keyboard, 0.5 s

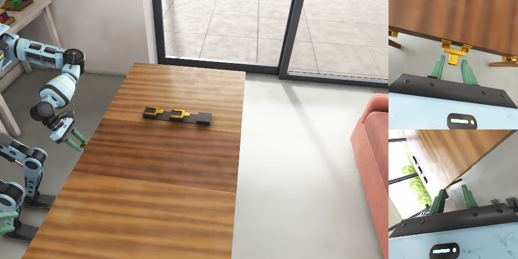R -566 864 508, 53 59 61, -36 81 -47, 39. L -494 970 940, 56 82 -10, -17 0 -99, 39. Base. Camera 1691, 0 68 73, 100 0 0

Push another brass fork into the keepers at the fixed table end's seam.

R> a1 f2 w55 k18 q29 l10 L> a26 r63 w6 i4 e7 j2
